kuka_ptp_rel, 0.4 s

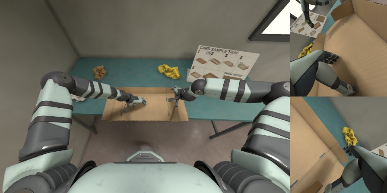R joints 109 46 56 116 51 30 -27, 504 -204 902, 0 0 -100, 100 1 0, 81, tips 13 -31 88, 17 110 90, 3 111 91, -11 111 88. L joints 102 20 33 94 -2 -4 -82, 492 45 813, 2 -3 -100, -36 93 -3, 81, tips 13 9 102, 18 -89 104, 3 -90 105, -11 -90 102. Torso joints 744. Base. Head 0 55. Camera 122 -2 1466, 57 0 -82, 0 -100 0

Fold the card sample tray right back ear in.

R: PTP_REL {A1 -2.43, A2 2.60, A3 -3.20, A4 -22.99, A5 -19.09, A6 -29.07, A7 -42.69}
L: PTP_REL {A1 -0.03, A2 0.01, A3 -0.01, A4 -0.06, A5 -0.03, A6 -0.05, A7 -0.02}
L: GRIP(71.3)
L: SET_middle({middle_x 0.4, middle_y 0.0, middle_z -1.1})
